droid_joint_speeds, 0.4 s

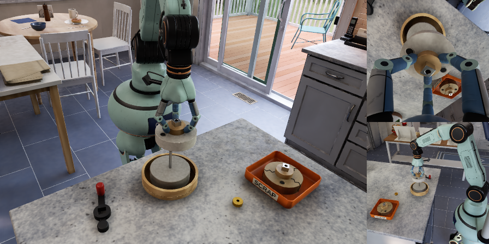R joints 23 17 100 2 60 -113, 441 -183 196, -1 1 -100, 2 100 1, 44, tips 0 -30 146, 26 15 146, -26 15 146. Torso joints 322. Base. Camera 960 -570 617, -66 52 -53, 60 80 5

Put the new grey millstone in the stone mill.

[0.07, 0.08, -0.01, 0.01, -0.07, -0.01, 0.79, 0.000, 0.000, 0.000, 0.000, 0.000, 0.000, 0.002, 0.003, -0.002, 0.000, 0.000, 0.000, 0.000]
